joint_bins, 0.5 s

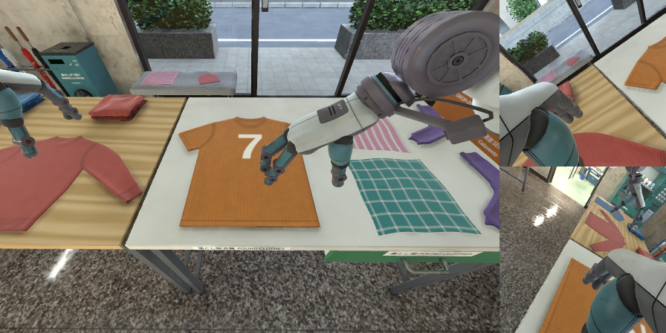R joints 123 65 -79 136 106 -61 -15, 486 -107 974, 0 0 -100, 9 100 0, 117, tips 21 -11 153, 30 126 155, 6 127 154. L joints 73 94 -29 124 80 -65 32, 607 462 1000, 0 0 -100, -100 4 0, 117, tips 22 11 153, 30 -126 155, 6 -127 154. Torso joints 328. Base. Head 0 48. Camera 243 0 1276, 67 0 -74, 0 -100 0

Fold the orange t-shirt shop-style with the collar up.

122 129 126 129 122 131 125 168 128 142 129 128 115 128 128 114 128 146 63 133 121 114 87 96 168 128 114 128 128 141 128 128 142 128 128 128 128 128 128 128
